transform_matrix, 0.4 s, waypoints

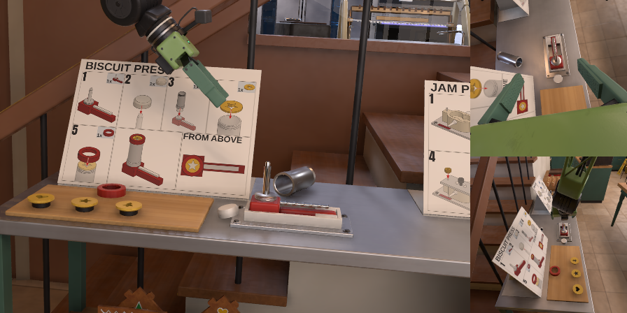R 909 134 231, 65 -25 -71, -31 -95 5, 104. Base. Camera 621 -955 373, 28 93 -22, 96 -27 5
matrix: 0.691 -0.306 0.655 0.909 -0.185 -0.951 -0.249 0.134 0.699 0.051 -0.714 0.231; gripper: 0.104
base: 0.000 0.000 0.000

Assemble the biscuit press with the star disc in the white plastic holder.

matrix: 0.691 -0.305 0.656 0.908 -0.185 -0.951 -0.247 0.134 0.699 0.049 -0.713 0.231
base: 0.004 0.011 0.116
